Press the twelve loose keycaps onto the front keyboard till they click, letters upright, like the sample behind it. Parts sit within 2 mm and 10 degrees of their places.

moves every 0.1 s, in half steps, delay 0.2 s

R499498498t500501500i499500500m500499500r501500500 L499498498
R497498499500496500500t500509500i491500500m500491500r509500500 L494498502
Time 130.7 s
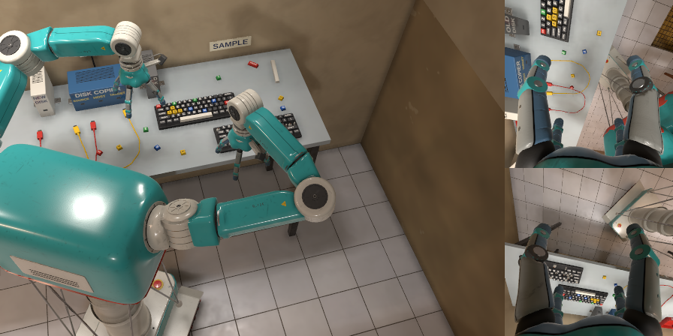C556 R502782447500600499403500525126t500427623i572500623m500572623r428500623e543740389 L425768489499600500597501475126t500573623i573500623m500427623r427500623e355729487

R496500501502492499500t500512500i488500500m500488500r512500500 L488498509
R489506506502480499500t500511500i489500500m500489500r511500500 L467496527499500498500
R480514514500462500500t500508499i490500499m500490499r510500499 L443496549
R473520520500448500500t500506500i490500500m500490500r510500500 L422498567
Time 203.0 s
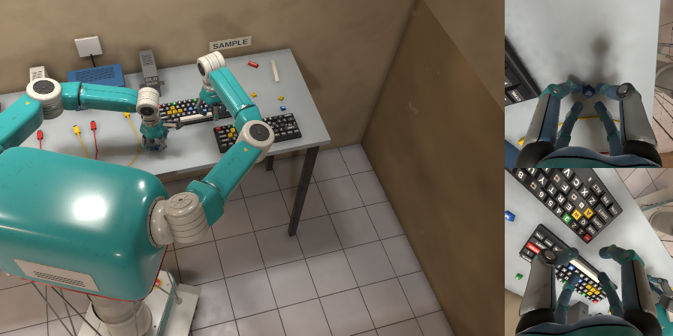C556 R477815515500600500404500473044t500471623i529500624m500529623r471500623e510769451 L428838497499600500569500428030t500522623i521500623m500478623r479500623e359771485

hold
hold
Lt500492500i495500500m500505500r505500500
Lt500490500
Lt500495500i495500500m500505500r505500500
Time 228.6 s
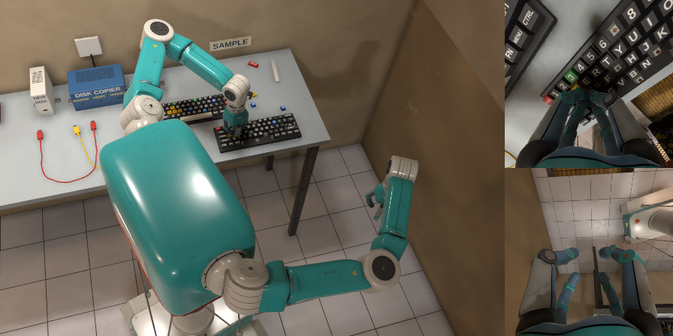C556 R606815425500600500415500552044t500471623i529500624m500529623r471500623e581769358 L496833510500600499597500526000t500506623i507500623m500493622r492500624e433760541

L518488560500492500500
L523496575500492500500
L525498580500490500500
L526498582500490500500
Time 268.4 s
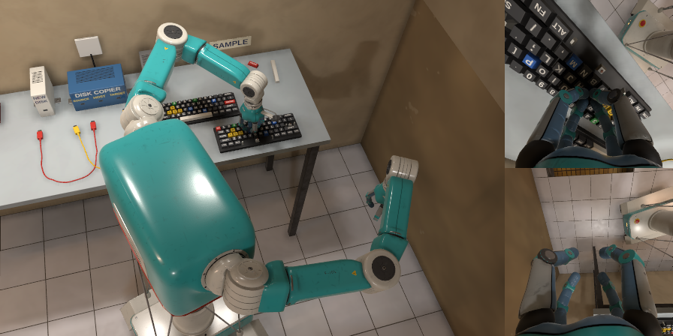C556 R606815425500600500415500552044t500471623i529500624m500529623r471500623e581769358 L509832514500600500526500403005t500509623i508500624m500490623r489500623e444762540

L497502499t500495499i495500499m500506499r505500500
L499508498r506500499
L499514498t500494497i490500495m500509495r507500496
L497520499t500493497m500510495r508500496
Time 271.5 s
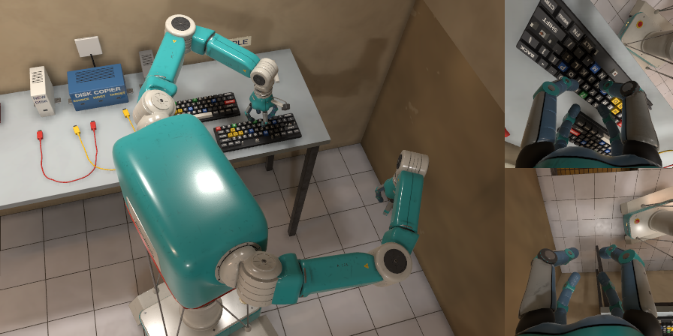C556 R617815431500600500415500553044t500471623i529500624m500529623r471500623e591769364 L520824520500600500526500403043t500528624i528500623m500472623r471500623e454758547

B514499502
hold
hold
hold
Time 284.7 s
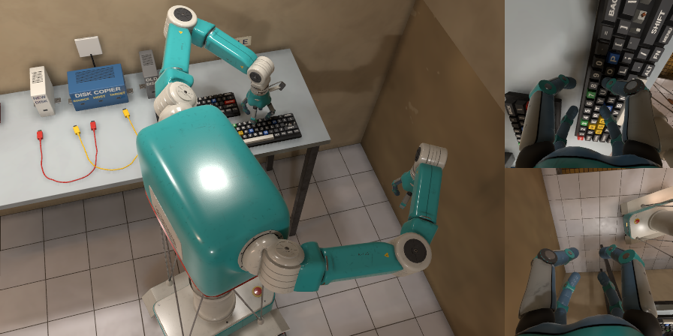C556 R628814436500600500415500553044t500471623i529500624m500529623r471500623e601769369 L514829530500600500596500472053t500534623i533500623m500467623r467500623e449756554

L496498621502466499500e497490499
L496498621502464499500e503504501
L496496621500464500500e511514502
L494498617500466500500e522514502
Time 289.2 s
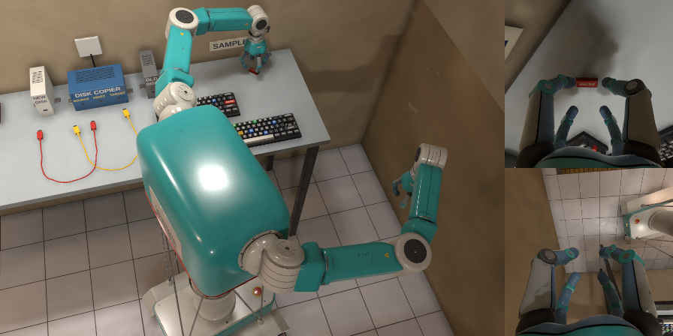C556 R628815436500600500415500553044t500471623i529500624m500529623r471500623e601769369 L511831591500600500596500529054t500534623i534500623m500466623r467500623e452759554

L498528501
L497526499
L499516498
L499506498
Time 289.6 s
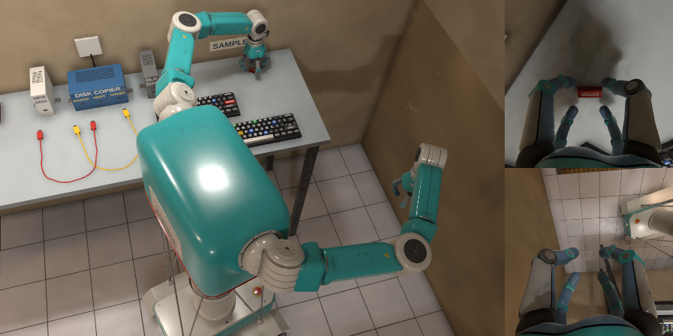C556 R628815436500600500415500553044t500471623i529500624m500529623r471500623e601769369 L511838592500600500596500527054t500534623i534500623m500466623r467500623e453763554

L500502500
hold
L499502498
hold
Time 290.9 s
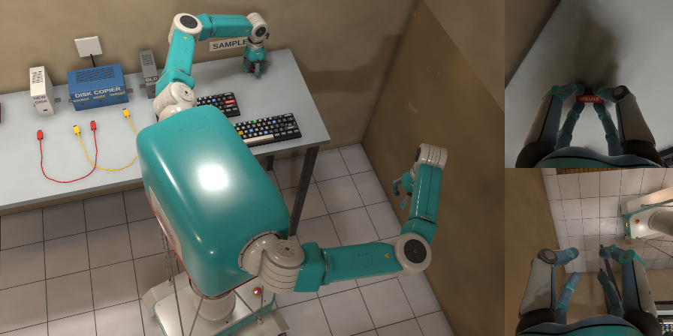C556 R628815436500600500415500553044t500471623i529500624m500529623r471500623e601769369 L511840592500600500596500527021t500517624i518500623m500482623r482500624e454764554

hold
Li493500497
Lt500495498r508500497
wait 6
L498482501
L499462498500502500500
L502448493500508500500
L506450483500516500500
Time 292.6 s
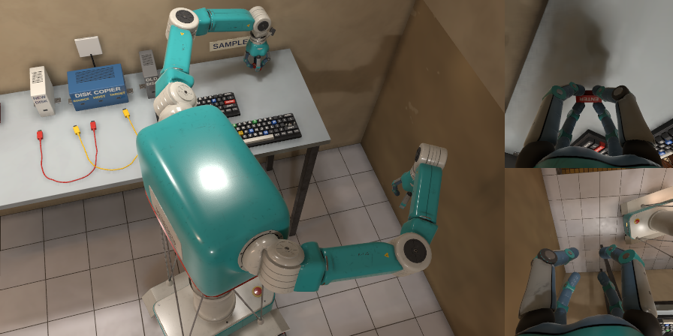C556 R628815436500600500415500553044t500471623i529500624m500529623r471500623e601769369 L514830586500600500600500506021t500516623i517500623m500482623r482500623e452759554

L541498415500584500500
L541496415500582500500
L540496417499580498500
L539498415499582498500
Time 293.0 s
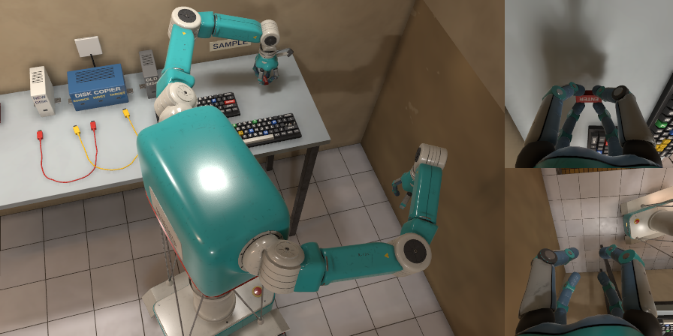C556 R628815436500600500415500553044t500471623i529500624m500529623r471500623e601769369 L523830568500600500586500448021t500516623i517500623m500482623r482500623e454758554

L539498415500582500500
L541496415500582500500
L540496417500584500500
L538498418499582498500
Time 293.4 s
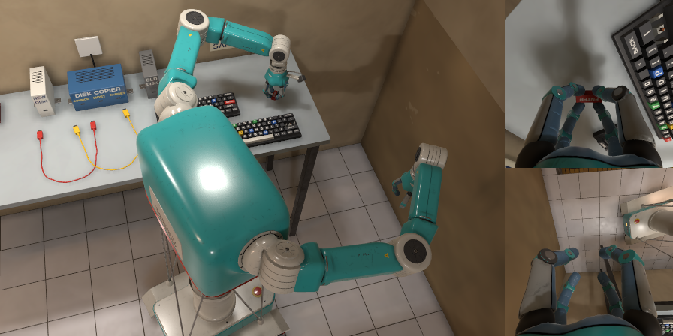C556 R628814436500600500415500553044t500471623i529500624m500529623r471500623e601769369 L531829550500600500539500408021t500516623i517500623m500482623r482500623e460760554

L539498420499580498500
L536496423502574499500e553504489
L530496436502562499500i494501498m499507497e549498488
L521498454500546500500e534506489
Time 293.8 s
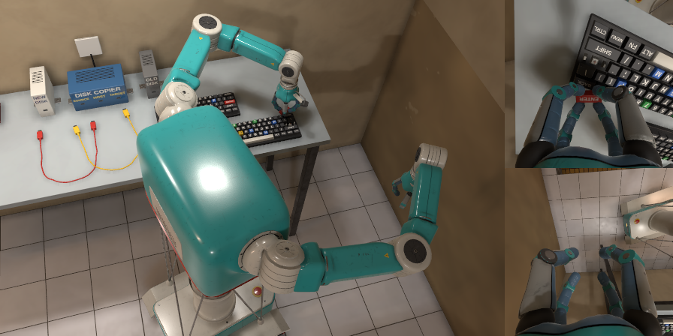C556 R628815436500600500415500553044t500471623i529500624m500529623r471500623e601769369 L540830532500600500479500402021t500516623i517500623m500482623r482500623e470762552

L511502472498528501500e519510493
L504504488499512498500e509506497
L500508496
L499508498500500500500
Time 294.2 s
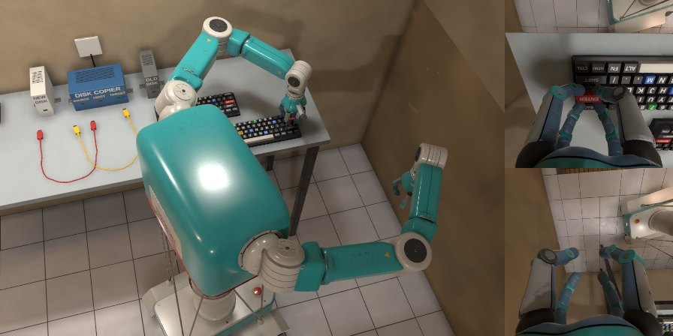C556 R628814436500600500415500553044t500471623i529500624m500529623r471500623e601768369 L544830524500600500451500413021t500516623i517500623m500482623r482500623e478763550

L497508499
hold
L498500501
hold
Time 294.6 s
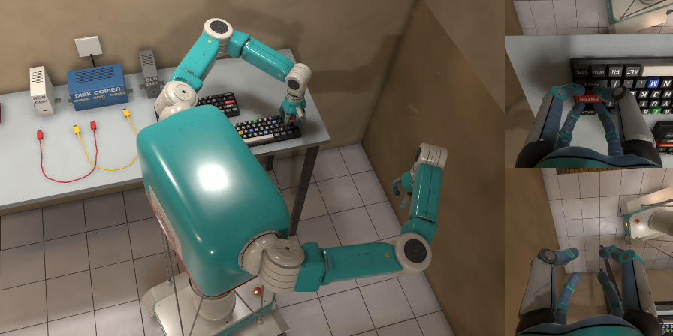C556 R628815436500600500415500553044t500471623i529500624m500529623r471500623e601769369 L544832523500600500450500413021t500516623i517500623m500482623r482500623e479764550

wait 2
L499498503500502500500
L498500505500504500500
L497502503500504500500i495501498m499507497r508501497
L498502501i495501498m499507497r508501497
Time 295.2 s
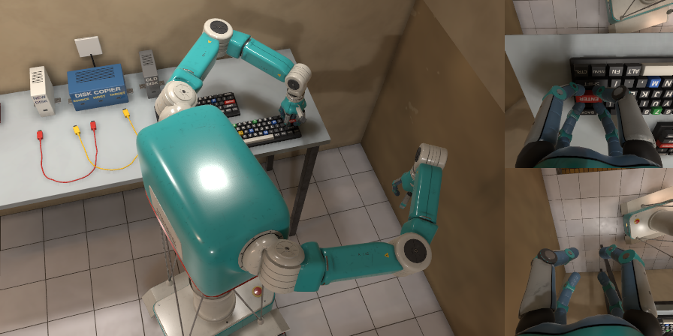C556 R628815436500600500415500553044t500471623i529500624m500529623r471500623e601769369 L544832524500600500450500414021t500516623i517500623m500482623r482500623e479764550

Li495501498m499507497r508501497
L499500498i495501498m499506497r508501497
Li495501498m499506497r508501497
Li495501497m499506497r508501496
Lt500496498i496501498m499505498r506501497
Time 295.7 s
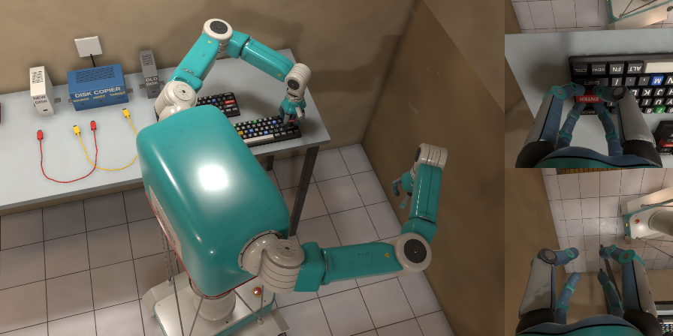C556 R628815436500600500415500553044t500471623i529500624m500529623r471500623e601769369 L544833524500600500448500414020t500516623i517500623m500482623r482500623e479765550

Lt500499499i499500499m500502499r502500499
Lt500501500i501500500m500499500r499500500
Lt500502500i502500500m500497500r498500500
Lt500503500i503500500m500496500r496500500
Lt500505500i504500500m500495500r495500500
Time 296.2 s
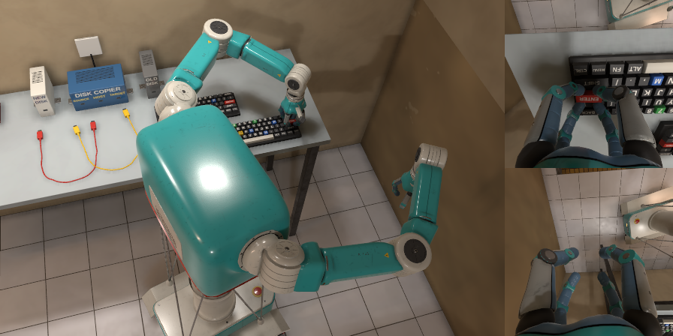C556 R628815436500600500415500553044t500471623i529500624m500529623r471500623e601769369 L544833524500600500448500414022t500517623i518500623m500482623r482500623e479765550

Lt500506500r495500500
Lt500505500
Lt500504500m500498501r497500501
Lm500498501
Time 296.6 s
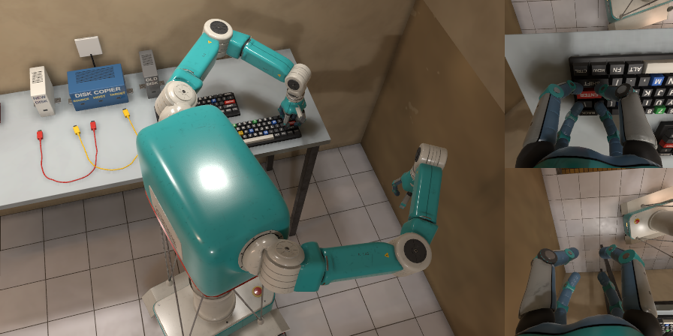C556 R628815436500600500415500553044t500471623i529500624m500529623r471500623e601769369 L544833524500600500448500415030t500521623i521500623m500478623r478500623e479765550

hold
Lt500496499i495500498m500504499r504500499
Lt500494499i493500498m500506498r506500498
Lt500495499i494500498
Lt500501501i504500501m500498501r498500501
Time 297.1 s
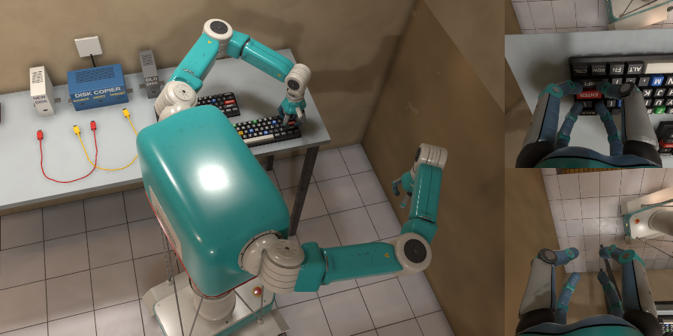C556 R628815436500600500415500553044t500471623i529500624m500529623r471500623e601769369 L544833524500600500448500415031t500523623i520500622m500478623r478500623e479765550

Lt500499501i500500502m500500502r500500502
L497494499t500497501i499500502m500501502r501500502
L497492499m500503501r503500501
L499492498t500495500i495500500m500505500r505500500
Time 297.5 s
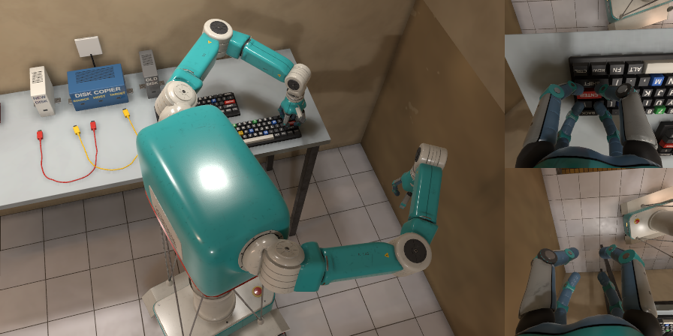C556 R628815436500600500415500553044t500471623i529500624m500529623r471500623e601769369 L544833524500600500448500415026t500520623i519500623m500480623r480500623e479765550

Lt500495500i494500500m500506500r506500500
Lt500495500i494500500m500506500r506500500
L498496501t500495500i494500500m500506500r506500500
Lt500495500i494500500m500506500r506500500
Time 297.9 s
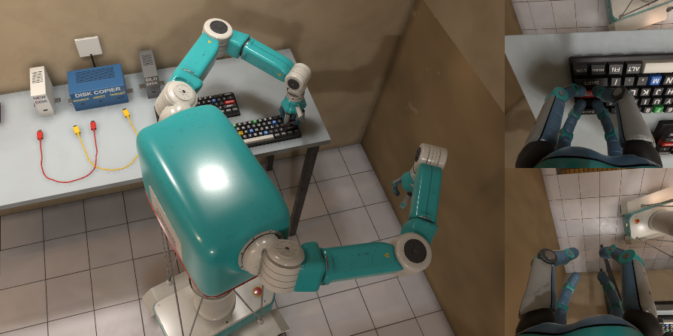C556 R628815436500600500415500553044t500471623i529500624m500529623r471500623e601769369 L544833524500600500448500414015t500514623i514500624m500485624r485500623e479764550

Lt500495500i494500500m500506500r506500500
L499500498t500495500i494500499m500506499r506500499
L499502498t500495500i494500499m500507499r506500499
L497508499i496500499m500505499
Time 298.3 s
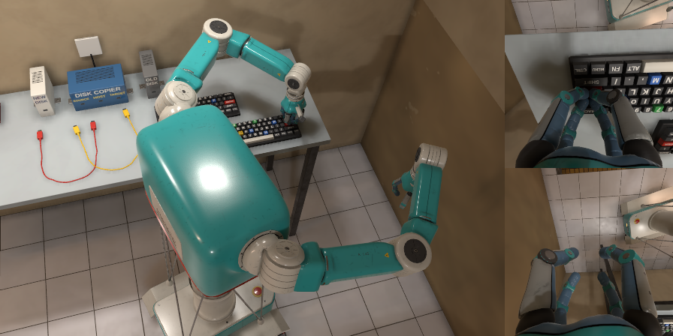C556 R628815436500600500415500553044t500471623i529500624m500529623r471500623e601769369 L544832524500600500448500415004t500509623i508500624m500491624r491500624e478764550

L497516499t500495497i491500496m500508496r508500496
L497522499t500494497i490500496m500509496r509500496
L497528499t500487492i480500488m500520488r520500488
L496530500t500479486i470500477m500529478r529500478
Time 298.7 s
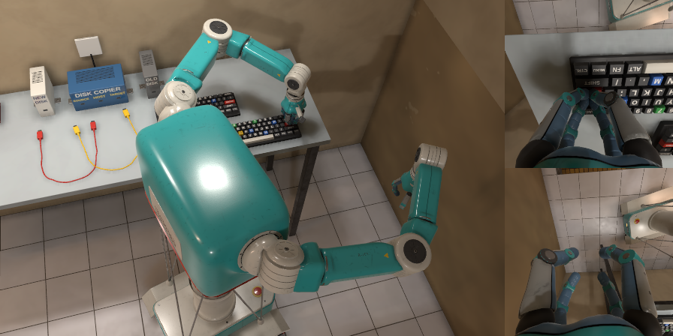C556 R627814436500600500415500553044t500471623i529500624m500529623r471500623e601769369 L545833524501600500448500414001t500507624i507500624m500493624r493500624e479765550

L496532500t500477483i467500472m500533473r533500473
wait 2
L494514500
L491500499
L482484498501506502500
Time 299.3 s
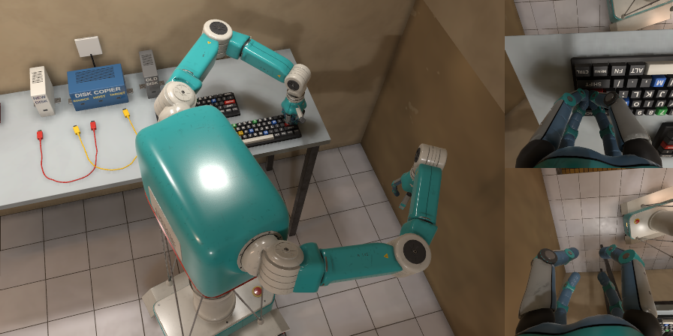C556 R627814435500600500415500553044t500471623i529500624m500529623r471500623e601769369 L545833524501600500448501415000t500506623i505500623m500494623r495500623e479765550

L469472492500516500500
L440474482500536500500
L409490474500556500500m500532473
L391500470500568500500
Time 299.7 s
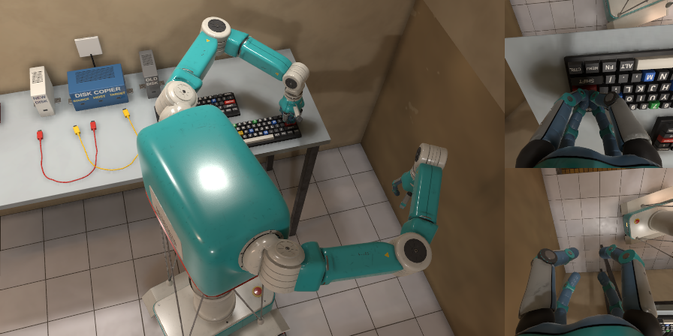C556 R628815436500600500415500553044t500471623i529500624m500529623r471500623e601769369 L542830523500600500443500418000t500506623i505500624m500494624r495500623e476763551

L388502469500568500500
L404506471500558500500t500483489i474500481m500525482r525500482
L428508479500544500500t500490494i484500490m500516490r515500491
L459506487500526500500t500497498i494500497m500506497r506500497
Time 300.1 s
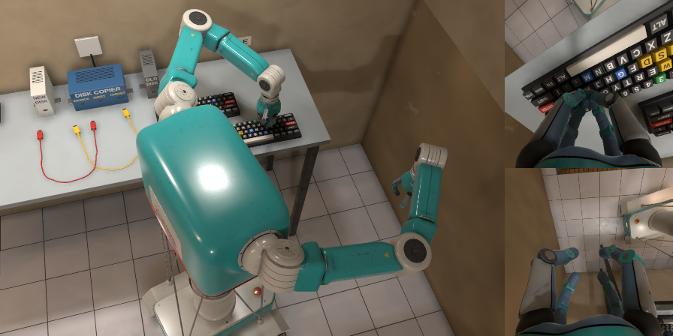C556 R628814436500600500415500553044t500471623i529500624m500529623r471500623e601769369 L520830518500600500412500452000t500506623i505500624m500494624r495500623e460759554

L478502493500512500500r506500497
Li493500496
Lt500496497m500507496r506500496
Li493500496
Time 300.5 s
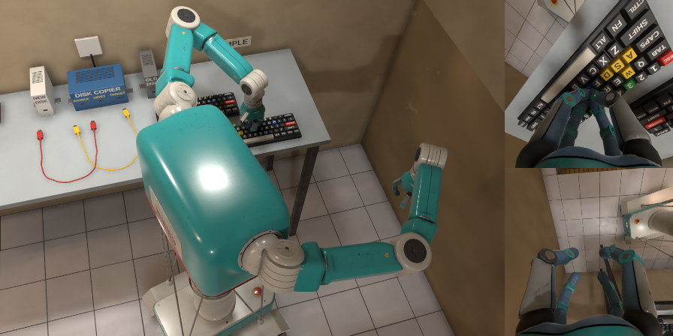C556 R628814436500600500415500553044t500471623i529500624m500529623r471500623e601769369 L509831515501600500404500473001t500507624i506500624m500493624r493500624e452757554

hold
hold
L500502496
L500504496m500506496
L500504496
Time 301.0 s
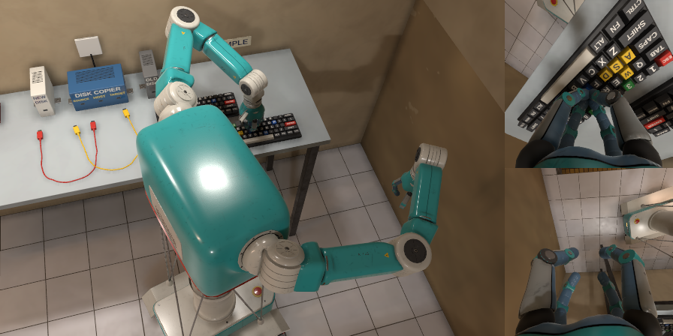C556 R628815436500600500415500553044t500471623i529500624m500529623r471500623e601769369 L509831515500600500404500473001t500508623i507500624m500493624r493500624e452757554

L499504498
L497508499e504498500
L498516501i494500497r506500497
L498522501t500496498i494500497
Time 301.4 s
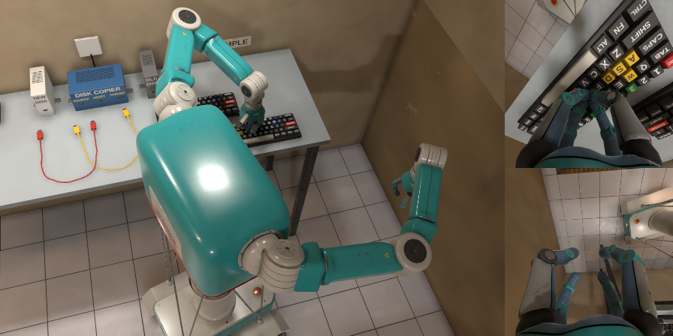C556 R628815436500600500415500553044t500471623i529500624m500529623r471500623e601769369 L510833514501600500404500473002t500508623i506500624m500492624r493500623e453759554

L498526501
L498530501
L498532501499500503500t500497498m500506497
hold
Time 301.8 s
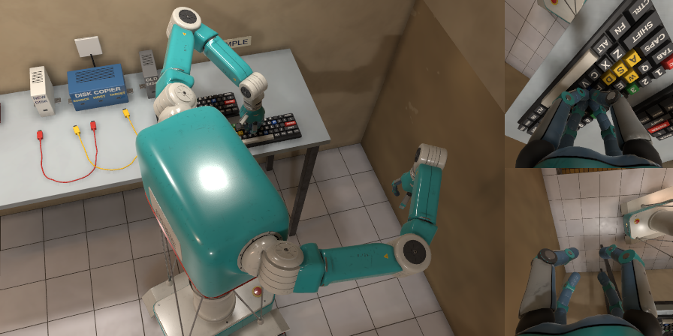C556 R627814435500600500415500553044t500471623i529500624m500529623r471500623e601769369 L510833514501600500404501474001t500507623i506500623m500492623r493500622e454758554

L497532503i495500498
Lt500497498
Lm500506497
L496528501i495500498m500505497r505500499
L496512501t500504500i503500500m500498499r498500501
L496488501t500516501i516500502m500485501r484500502
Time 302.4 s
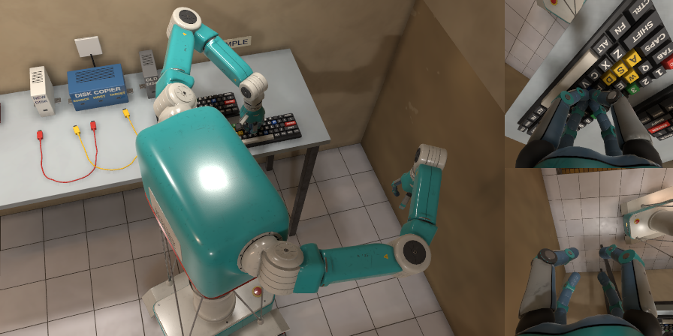C556 R627814435500600500415500553044t500471623i529500624m500529623r471500623e601769369 L510833514501600500403501474002t500508623i506500622m500492623r493500622e454758554

L495448504t500523500i525500501m500477500r475500501
L492412507m500479500
L487398516
L482400526t500503500i506500500m500494500r494500500
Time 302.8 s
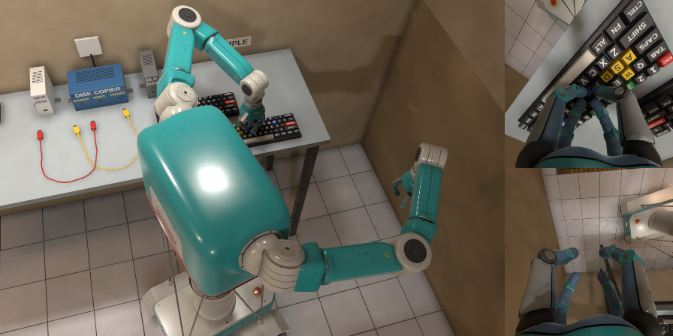C556 R628815436500600500415500553044t500471623i529500624m500529623r471500623e601769369 L509829514500600500404500473026t500521623i518500624m500482624r483500623e452756554

L478408534i502500500m500499500r498500500
L476420534t500499500
L481444528t500499500i499500500
L486468520r501500500
